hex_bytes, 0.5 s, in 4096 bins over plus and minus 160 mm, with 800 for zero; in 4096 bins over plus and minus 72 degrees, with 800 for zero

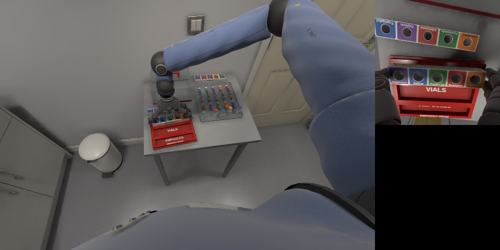R -94 792 539, 0 100 0, 98 0 21, 152, tips 0 -111 164, 15 110 164, -15 111 164. Base. Head -8 57. Camera 1672, 0 84 54, 100 0 0

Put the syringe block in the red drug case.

7FC80282F8008008000008007C47DF8008357E88008317E2800800800800800
